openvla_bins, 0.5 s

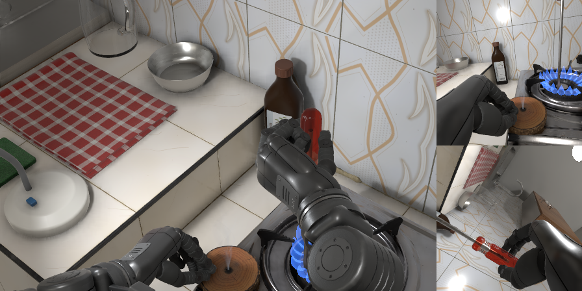R 111 -12 801, 39 -61 69, -92 -23 32, 17, tips 16 30 124, 24 63 125, 7 63 125, -10 43 56, -22 41 51. L -20 183 960, 67 42 61, -20 89 -40, 0, tips 14 -42 123, 21 -51 126, 4 -50 125, -13 -51 122, -28 -53 109. Base. Camera 812, -6 -74 -67

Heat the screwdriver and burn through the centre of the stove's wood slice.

128 128 128 128 128 128 6 128 128 128 128 128 128 128 128 128 128 128 128 128 128 128 128 128 128 128 128 128 0 128 128 128 128 128 128 128 128 128 128 128 128 128 128 128 128 128 128
